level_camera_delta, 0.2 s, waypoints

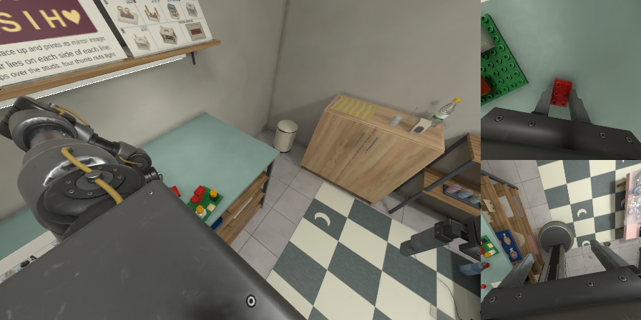R 328 291 32, 0 100 0, 77 0 -64, 110. L -327 699 314, 7 98 -19, -94 0 -35, 30. Base. Head 40 47. Camera 721, 1 74 67, 100 -1 0

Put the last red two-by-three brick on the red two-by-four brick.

R500500500500500500500 L500490499500500499470 B500500500
